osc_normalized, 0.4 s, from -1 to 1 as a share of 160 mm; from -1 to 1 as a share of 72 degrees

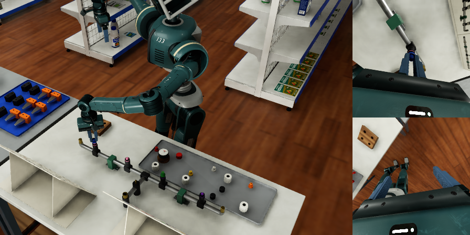R 300 -297 1226, 0 0 -100, 0 -100 0, 110. L 528 197 979, 0 -1 -100, 98 -21 0, 12. Base. Camera 721 1441 2127, -34 -68 -65, -90 44 1

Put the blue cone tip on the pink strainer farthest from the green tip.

[0.000, 0.000, 0.000, 0.000, 0.000, 0.000, -1.00, -0.001, -0.016, -0.054, 0.000, 0.000, 0.000, 0.84, 0.000, 0.000, 0.000]
